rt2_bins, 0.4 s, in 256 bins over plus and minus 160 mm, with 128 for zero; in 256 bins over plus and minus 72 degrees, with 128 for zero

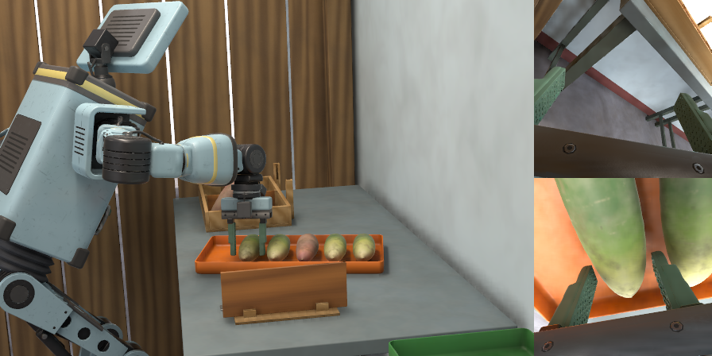R 254 -554 36, -11 -14 -98, 79 -62 0, 56. L 199 264 -6, 77 -58 -27, -36 -75 56, 110. Base. Camera -596 -2115 585, 49 84 -21, 86 -51 -5

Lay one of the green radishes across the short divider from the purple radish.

0 128 128 128 128 128 128 174 128 128 128 128 128 128 0 128 128 128
